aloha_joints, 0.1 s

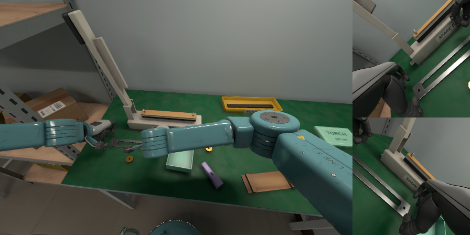R joints 77 0 -97 98 32 -95 103, 435 74 25, 0 0 -100, 100 -5 0, 30, tips 16 16 107, 16 78 108, 6 44 74. L joints 98 71 -121 126 30 -50 78, 448 298 25, 0 0 -100, -100 6 0, 30, tips 16 -16 107, 16 -78 108, 6 -43 74. Torso joints 281. Base. Camera 157 4 514, 66 3 -75, 5 -100 0
[1.716, 1.244, -2.109, 2.196, 0.530, -0.870, 1.358, 0.31, 0.016, -0.016, 0.107, 0.016, -0.078, 0.108, 0.006, -0.043, 0.074, 1.346, 0.003, -1.690, 1.717, 0.555, -1.664, 1.791, 0.31, 0.016, 0.016, 0.107, 0.016, 0.078, 0.108, 0.006, 0.044, 0.074, 0.281, 0.000, 0.000, 0.000]

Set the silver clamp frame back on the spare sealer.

[1.704, 1.239, -2.109, 2.189, 0.516, -0.866, 1.368, 0.32, 0.015, -0.015, 0.107, 0.016, -0.078, 0.108, 0.006, -0.043, 0.074, 1.340, 0.002, -1.695, 1.710, 0.548, -1.657, 1.792, 0.31, 0.016, 0.016, 0.107, 0.016, 0.078, 0.107, 0.006, 0.044, 0.074, 0.281, 0.000, 0.000, 0.000]
